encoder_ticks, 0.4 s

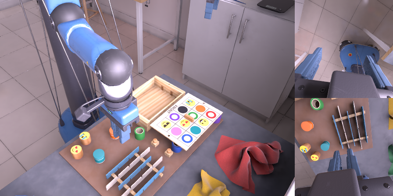R joints 34 15 87 0 -103 -102, 454 -464 948, 0 0 -100, 93 -36 0, 16. L joints 12 10 100 0 -110 -12, 481 300 977, 0 0 -100, 0 -100 0, 94. Torso joints 815. Base. Camera 702 -821 1490, -31 65 -69, 90 43 0
2430,2222,3039,2049,881,884,16,2184,2159,3185,2048,799,1912,94,815,0,0,2048

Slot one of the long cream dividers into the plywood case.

2460,2238,3006,2049,901,807,16,2184,2159,3185,2048,800,1912,94,815,0,0,2048
